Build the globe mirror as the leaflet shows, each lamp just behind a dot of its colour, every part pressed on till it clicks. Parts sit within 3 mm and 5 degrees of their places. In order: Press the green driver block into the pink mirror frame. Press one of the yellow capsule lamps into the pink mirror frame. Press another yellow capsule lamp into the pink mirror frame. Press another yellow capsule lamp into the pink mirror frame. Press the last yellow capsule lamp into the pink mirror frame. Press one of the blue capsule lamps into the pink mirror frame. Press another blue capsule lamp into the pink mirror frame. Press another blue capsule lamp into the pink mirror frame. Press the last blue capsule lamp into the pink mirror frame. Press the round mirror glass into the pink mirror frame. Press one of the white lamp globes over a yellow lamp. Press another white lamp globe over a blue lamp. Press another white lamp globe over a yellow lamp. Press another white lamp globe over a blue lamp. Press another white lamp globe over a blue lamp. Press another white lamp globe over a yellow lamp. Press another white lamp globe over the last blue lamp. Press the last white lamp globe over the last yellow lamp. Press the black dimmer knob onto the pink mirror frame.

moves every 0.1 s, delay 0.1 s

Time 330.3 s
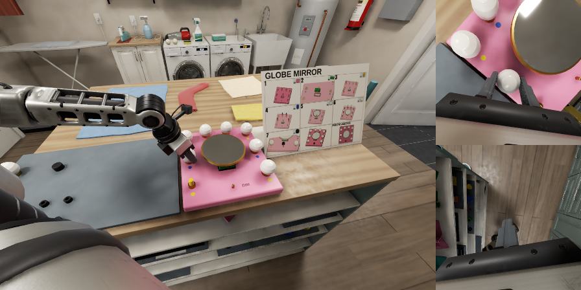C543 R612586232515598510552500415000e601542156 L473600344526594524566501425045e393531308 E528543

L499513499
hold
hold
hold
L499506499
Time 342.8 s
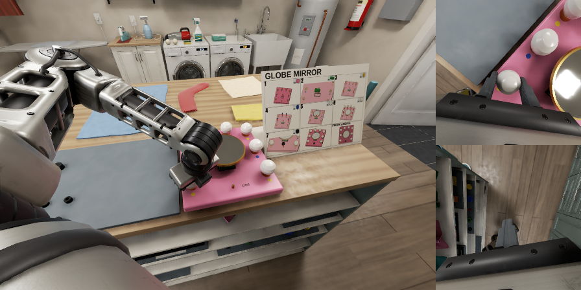C543 R612587232515598509552500415000e601542156 L477601320477594527575500566045e425528329 E528543

L500500500
L500499500
L500499501499500500512
hold
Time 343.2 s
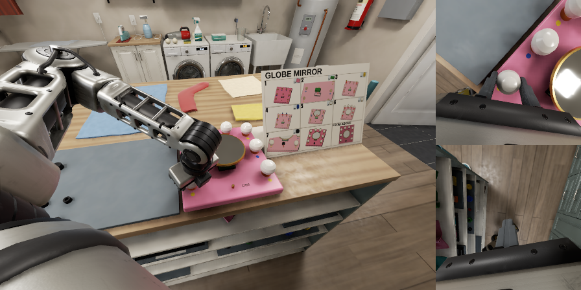C543 R612586232515598509552500415000e601542155 L477600319478594526575500566053e424528328 E528543

hold
hold
L500499500
L499491500
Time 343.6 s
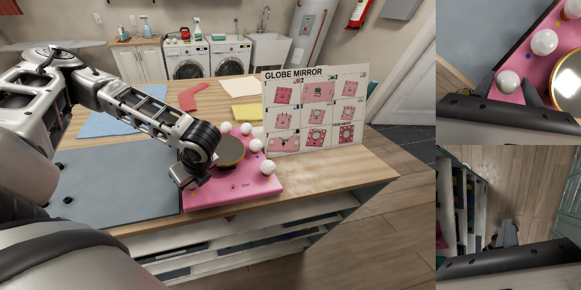C543 R612587232515598509552500415000e601542155 L477600319478594525575500566057e424528328 E528543

L495482502e491487496
L483479509
L470481516
L461488521
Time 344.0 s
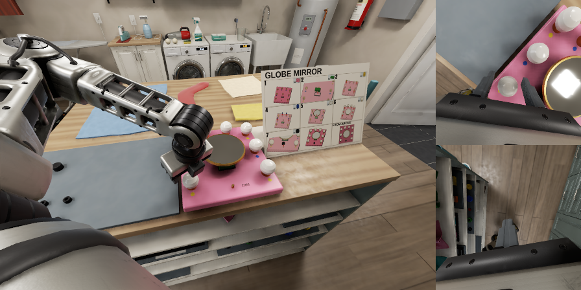C543 R612586232515598509552500415000e601542156 L471592322478594525575500566057e418524326 E528543

L456494523500500500489
L453498520
L452500517
L451501514
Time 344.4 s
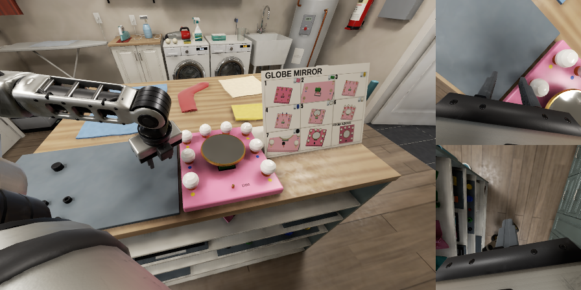C543 R612586232515598509552500415000e601542155 L452590332478594525575500566046e396527310 E528543

L450500511501500501500
L450500509
L450500507e480517452
L449500506
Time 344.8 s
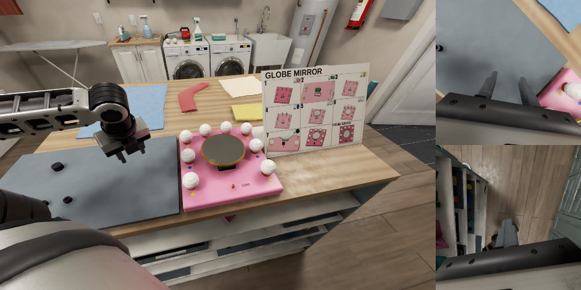C543 R612586232515598509552500415000e601542155 L427590337478594525575500566046e379536284 E528543

L449500505
L449500504
L449500503e496511465
L449500502
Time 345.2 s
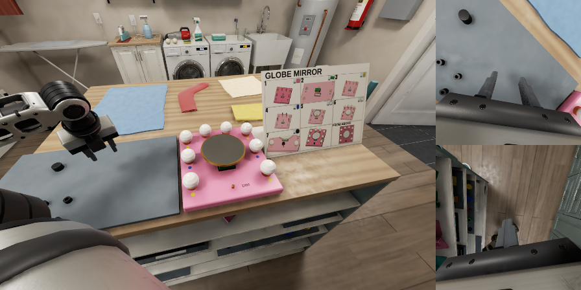C543 R612587232515598509552500415000e601542155 L407590339478594525575500566046e375539270 E528543

L449500502
L449501502
L449502501e501504484
L450504501e501504488
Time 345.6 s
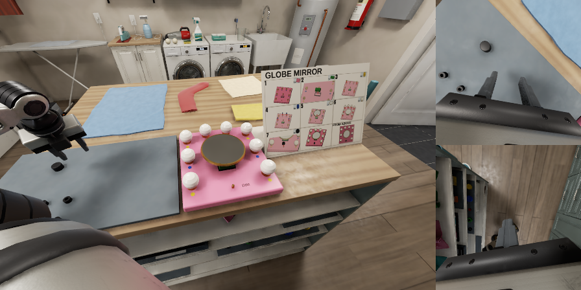C543 R612586232515598509552500415000e601542155 L384590340478594525575500566046e375541258 E528543

L452508501e501503493
L460514501e501504496
L471518501
L483517501
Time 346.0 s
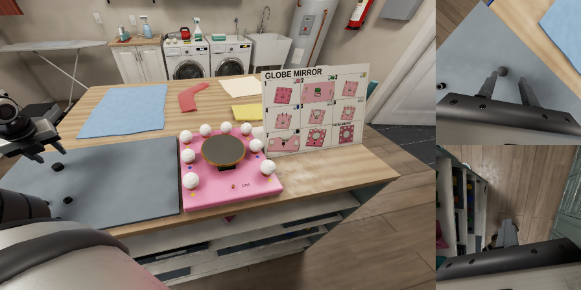C543 R612587232515598509552500415000e601542155 L363596340478594525575500566046e375544254 E528543

L493513500
L498507500
hold
hold
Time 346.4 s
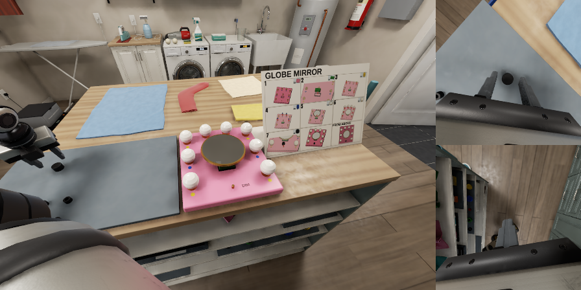C543 R612587232515598509552500415000e601542155 L361600340477594526575500566046e375544254 E528543

hold
L501505500
L501511499
L501513499
L501512500
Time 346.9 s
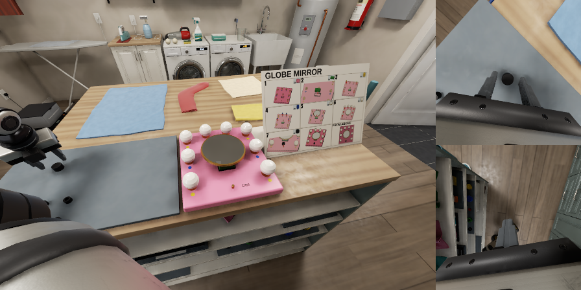C543 R612587232515598509552500415000e601542155 L361603340477594526575500566046e375544254 E528543

L500509500
L500506500
hold
hold
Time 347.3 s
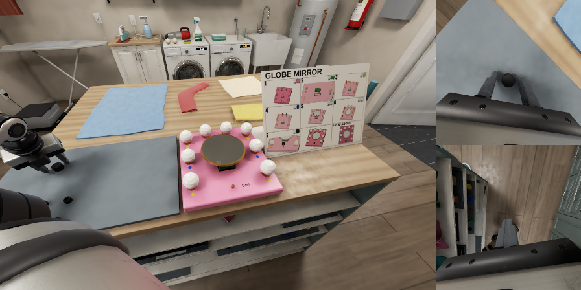C543 R612587232515598509552500415000e601542155 L361607340477594526575500566046e375545255 E528543

L500500500500500500460
L500500500500500500460
L500500500500500500460
L500500500500500500490
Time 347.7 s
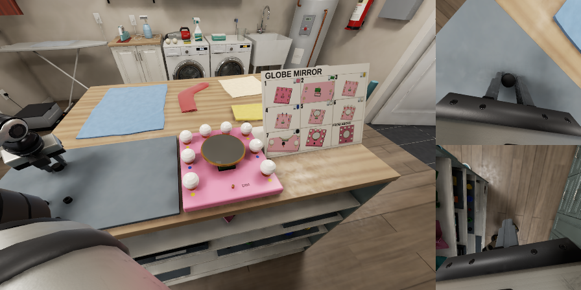C543 R612587232515598509552500415000e601542155 L361607340477594526575500566027e375545255 E528543

L500500500500500500490
L500500500500500500490
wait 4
L502490500
L505479500
L515470500500501500500e500499498
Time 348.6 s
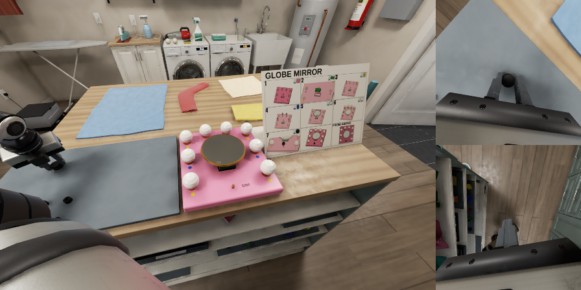C543 R612587232515598509552500415000e601542155 L362604340477594526575500566026e375544254 E528543

L527466502500503500500
L540471503500506500500
L549479503499509500500
L552486503499511500500e499498511
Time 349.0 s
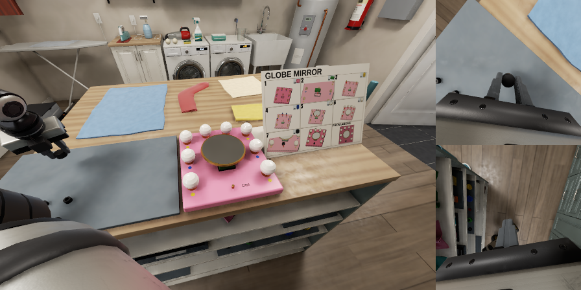C543 R612587232515598509552500415000e601542155 L376591341479594527579500561026e375543254 E528543

L554491504500512499500e500501515
L555496504500512499500
L555498503500512500500
L555499502500512500500
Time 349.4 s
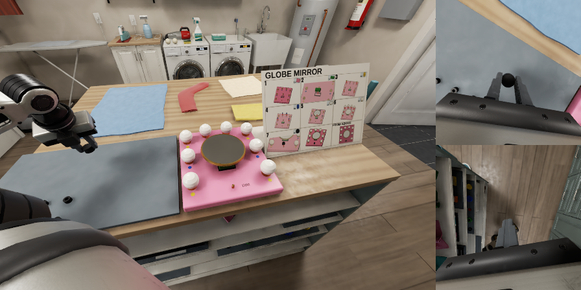C543 R612586232515598509552500415000e601542155 L400587342484594530589500546026e375541261 E528543

L555500502500512499500e503493530
L555501501500512499500e505494533
L555500500500512500500e508492538
L555500499500512500500
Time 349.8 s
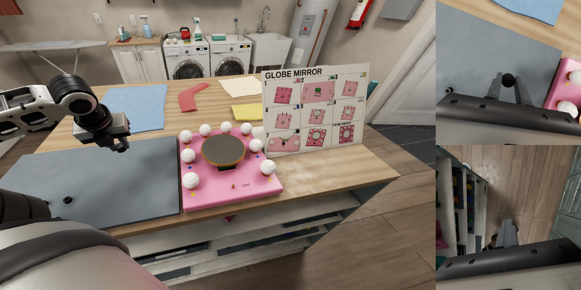C543 R612586232515598509552500415000e601542155 L425587342490594533596500529026e376538274 E528543

L556500498500512499500
L555500495500512499500
L555500494500512500500
L555500492500512500500
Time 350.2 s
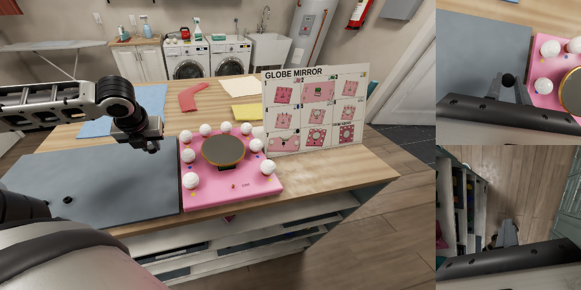C543 R612586232515598509552500415000e601542156 L453587340497594535600501508026e386530299 E528543

L554500490499512499500
L553500487499512499500e537485539
L552500484500512500500e542483537
L552499481500512500500
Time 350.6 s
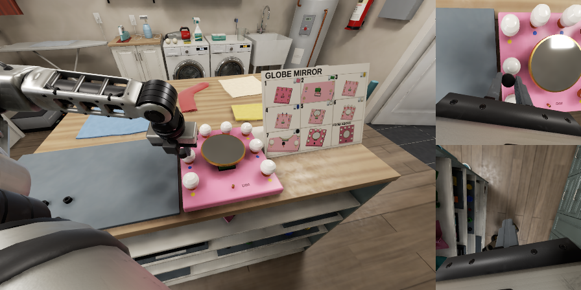C543 R612586232515598509552500415000e601542155 L474587335502594534600500492026e399526313 E528543

L550500478500512500500
L549501475500512499500
L547504473500511499500
L540508476500508499500
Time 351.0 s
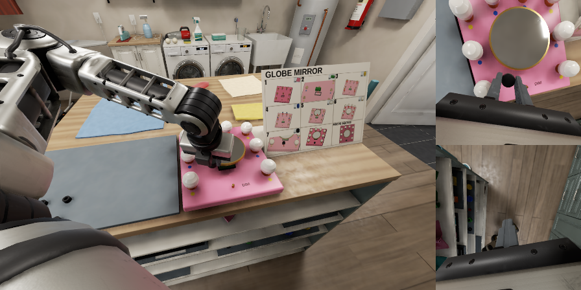C543 R612586232515598509552500415000e601542156 L496587325508594533597500474026e421521326 E528543

L532512481500505500500e541502511
L520513488
L509513495
L502508498
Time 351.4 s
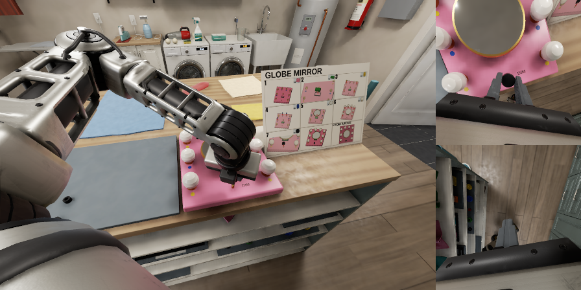C543 R612586232515598509552500415000e601542156 L508592317510594533595501468026e439522331 E528543

hold
L500500500
hold
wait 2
L500504500
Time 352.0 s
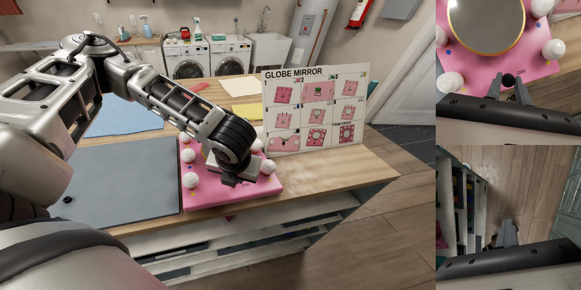C543 R612586232515598509552500415000e601542155 L508594317510594533595501468026e441523332 E528543

L500508501
L500509501
L501508500
L500506500
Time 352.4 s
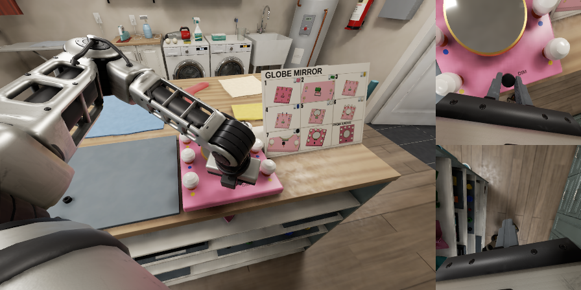C543 R612586232515598509552500415000e601542155 L508597317510594533595500468026e441526332 E528543

L500505500
L500504500
L500503500
L500503500
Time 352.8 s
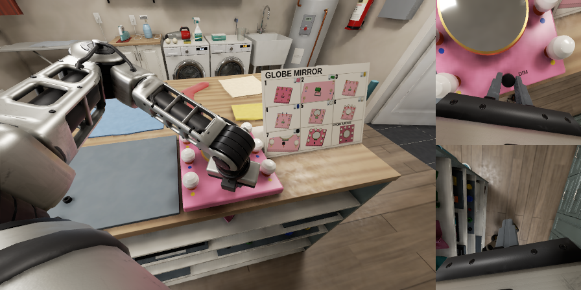C543 R612586232515598509552500415000e601542155 L508599317510594533595501468026e442527332 E528543

L500503500
L500502500
hold
hold
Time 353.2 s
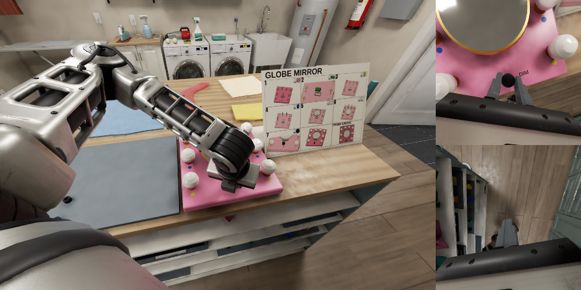C543 R612586232515598509552500415000e601542155 L508600317510594533595501468026e442527332 E528543

L500504500
L500508500
L500510500
L500509500
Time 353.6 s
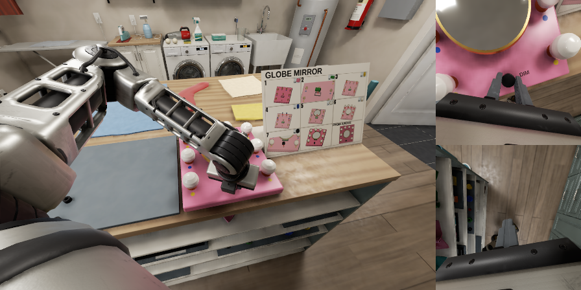C543 R612586232515598509552500415000e601542156 L508602318511594533595501468026e442529332 E528543

L499511500
L500512500
hold
hold
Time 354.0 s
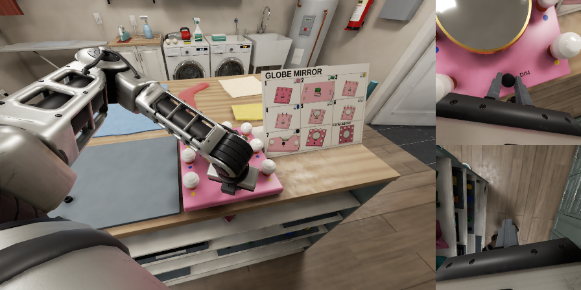C543 R612586232515598510552500415000e601542156 L509602318511593534595501468026e442529333 E528543

R501500501500500500540 L500506500e501498500
R501500501500500500540 L500501500
R500500501500500500540 L500500500
R500500501500500500540 L500500500499500500511
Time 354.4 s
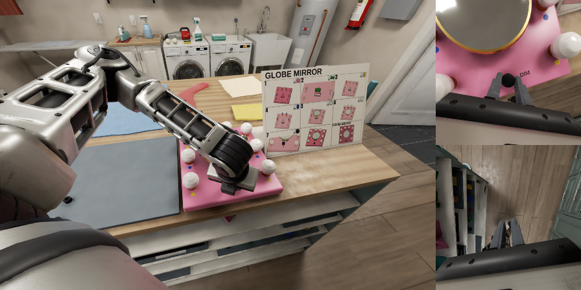C543 R612586232515598510552500415027e601542155 L508602318511594533595501468026e442528332 E528543

R500499500500500500530
hold
R500500500
L500498500
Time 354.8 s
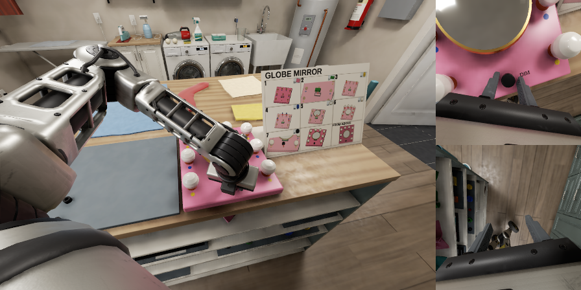C543 R612586232515598509552500415070e601542155 L508602317511594533595500468037e442528332 E528543

L500490500
L500479500
L500466500
L500457500500500500532
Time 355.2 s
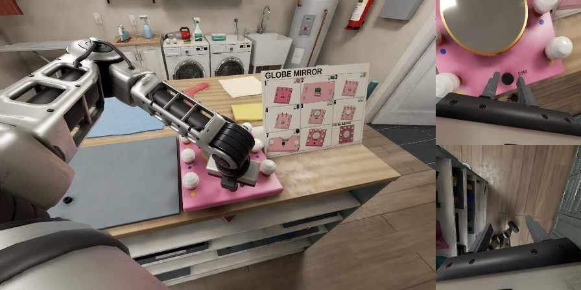C543 R612586232515598509552500415070e601542155 L508596317511594532595500468037e441526332 E528543

L500457500
L500463500e497478495
L500473500
L500483500
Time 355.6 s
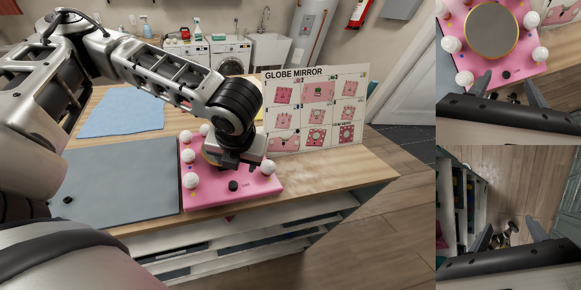C543 R612586232515598509552500415070e601542155 L508577317511594532595500468069e438514330 E528543

L500492501
hold
hold
hold
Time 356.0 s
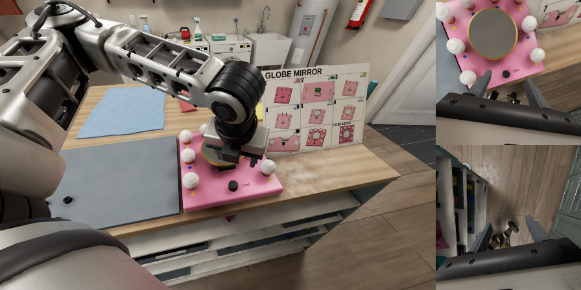C543 R612586232515598509552500415070e601542155 L508575318511594532595500468069e437513330 E528543

hold
hold
hold
hold
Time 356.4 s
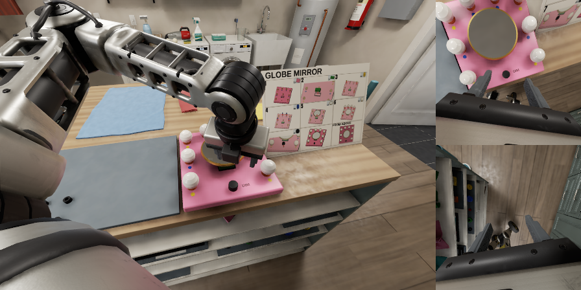C543 R612586232515598509552500415070e601542155 L508575318511594532595500468069e437513330 E528543

hold
hold
hold
hold
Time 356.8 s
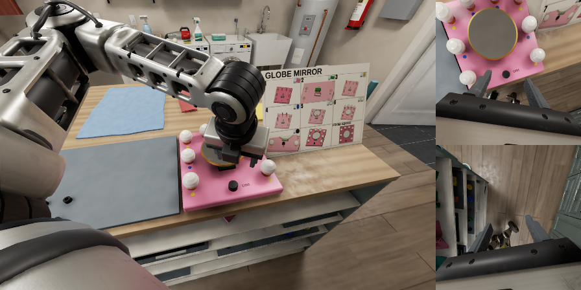C543 R612586232515598509552500415070e601542155 L508575318511594532595500468069e437513330 E528543

done
